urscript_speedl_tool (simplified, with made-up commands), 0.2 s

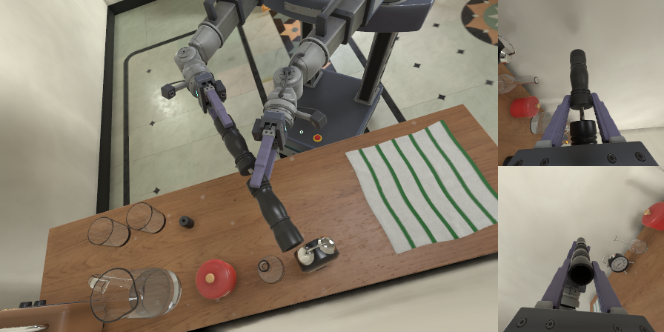R -132 427 293, 44 0 -90, -22 97 -11, 40. L -67 428 164, -29 0 -96, -1 -100 0, 40. Camera 723, -18 89 43, 98 20 0

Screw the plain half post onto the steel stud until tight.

right: speedl(in_tool([0.000, 0.000, 0.000, 0.00, 0.00, 0.00]), a=5)
right: rq_move(79)
left: speedl(in_tool([0.000, 0.000, 0.000, 0.00, 0.00, 0.00]), a=5)
left: rq_move(159)
